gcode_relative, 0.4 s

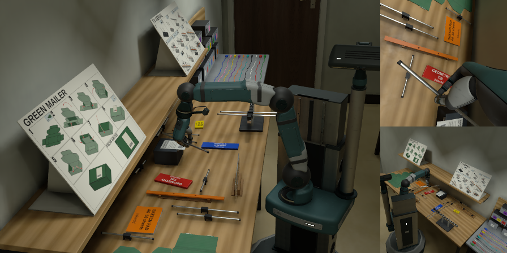R 251 -395 174, -52 -3 -85, 84 -23 -50, 0, tips 15 37 124, 16 55 126, 7 45 63. Base. Camera 1453 547 1025, -71 -54 -45, -58 81 -7

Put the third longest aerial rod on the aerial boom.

G91 G1 X-50.1 Y13.7 Z23.2 A6.5 B1.9 C-27.7 S0.0
